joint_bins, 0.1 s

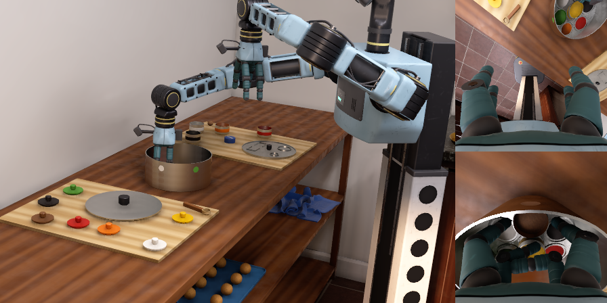R joints 77 24 -88 52 83 -80 127, 607 -203 818, 1 0 -100, -15 -99 0, 60, tips 19 -38 131, 19 39 132, -19 -19 83, -19 8 117. L joints 117 12 -90 87 -64 97 -13, 411 -20 1107, 0 0 -100, 0 -100 0, 112, tips 19 66 131, 19 -66 131, -19 -66 131, -19 66 131. Torso joints 664. Base. Camera 899 1820 1536, -22 -93 -30, -97 21 6

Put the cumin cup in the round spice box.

128 128 128 128 128 128 128 137 128 128 128 128 128 128 128 128 128 128 130 127 128 128 128 128 128 128 128 255 128 128 128 128 128 128 128 128 128 128 128 128 128 128 128 128
